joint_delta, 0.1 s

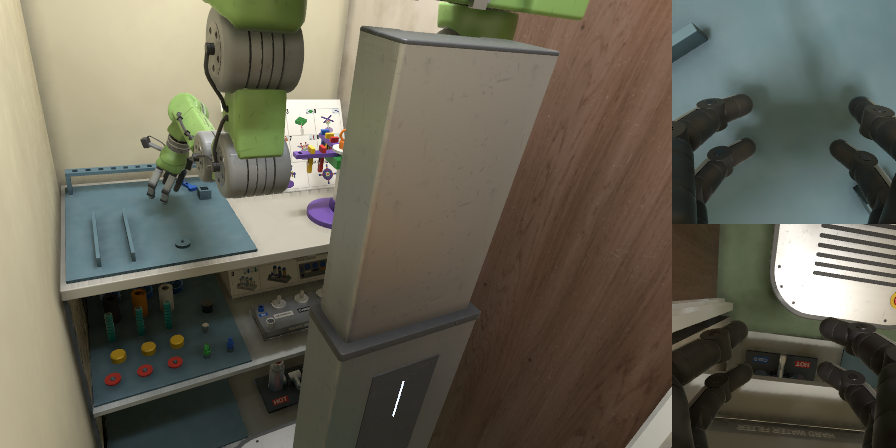R joints -4 -11 -12 84 155 87 58, 215 -186 610, -21 0 -98, -17 99 3, 50, tips 18 -33 147, 18 33 147, -18 33 147, -18 -33 147. L joints 1 -2 62 34 135 99 -63, 602 266 901, 22 26 -94, 84 -54 5, 67, tips 19 53 147, 18 -30 147, -18 -29 146, -18 45 147. Torso joints 781. Base. Camera -535 403 1469, 74 -46 -49, -46 -88 13

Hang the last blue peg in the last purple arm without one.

R500500500500500500500501i500500500m500500500r500499500 L448415509585474370510486t500484500i500500500m500500500r500488500 B500500500
